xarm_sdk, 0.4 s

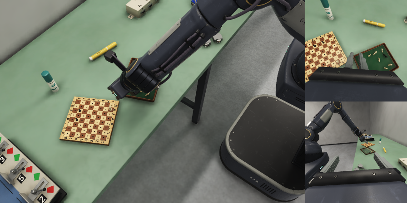R 454 -62 215, -9 99 -7, 100 8 -2, 110. L 549 510 76, 62 -9 -78, -8 -100 6, 16. Camera 134 809 755, 36 -39 -85, -79 -61 -5
right.set_servo_cartesian([453.5, -62.4, 214.8, -164.4, -85.8, 79.3])
right.set_gripper_position(850)
left.set_servo_cartesian([548.6, 510.2, 75.7, 175.9, -38.7, -2.2])
left.set_gripper_position(121)

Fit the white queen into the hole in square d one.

right.set_servo_cartesian([453.5, -62.0, 214.8, -165.2, -85.9, 80.1])
left.set_servo_cartesian([562.4, 451.8, 62.1, 175.4, -47.9, -29.4])
